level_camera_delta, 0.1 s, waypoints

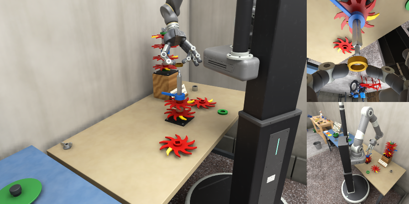R 112 286 1102, 11 87 -49, 99 -6 12, 30, tips 0 -29 158, 30 95 176, 0 25 160, -30 95 176. Base. Camera 601, -2 41 91, 100 6 0

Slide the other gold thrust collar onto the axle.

R500504498499501500485t500510495i500500500m500485492r500500500 B500500500
